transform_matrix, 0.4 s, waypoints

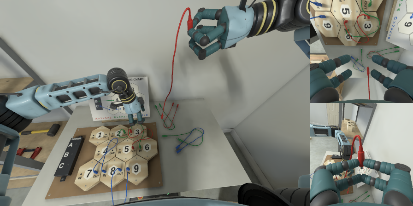R 433 -113 582, 29 91 -29, 93 -20 30, 5, tips 19 -10 108, 19 11 107, -19 5 107, -19 -5 107. L 421 37 254, 0 -23 -97, 100 0 0, 40, tips 19 28 112, 19 -28 112, -19 -28 112, -19 28 112. Base. Head -5 48. Camera 132 -8 671, 67 -6 -74, -9 -100 0
right matrix: -0.211 0.933 0.291 0.433 0.360 -0.203 0.911 -0.113 0.909 0.297 -0.294 0.582; gripper: 0.005; thumb: 0.019 -0.010 0.108; index: 0.019 0.011 0.107; middle: -0.019 0.005 0.107; ring: -0.019 -0.005 0.107
left matrix: -0.001 1.000 0.000 0.421 0.974 0.001 -0.226 0.037 -0.226 -0.001 -0.974 0.254; gripper: 0.040; thumb: 0.019 0.028 0.112; index: 0.019 -0.028 0.112; middle: -0.019 -0.028 0.112; ring: -0.019 0.028 0.112
base: 0.000 0.000 0.000
head: -0.087 0.837

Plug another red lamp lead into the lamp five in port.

right matrix: -0.211 0.933 0.291 0.433 0.360 -0.203 0.911 -0.113 0.909 0.296 -0.293 0.582; gripper: 0.000; thumb: 0.018 -0.003 0.103; index: 0.019 -0.001 0.098; middle: -0.019 -0.004 0.099; ring: -0.019 0.004 0.099
left gripper: 0.039; index: 0.019 -0.028 0.113; ring: -0.019 0.028 0.113
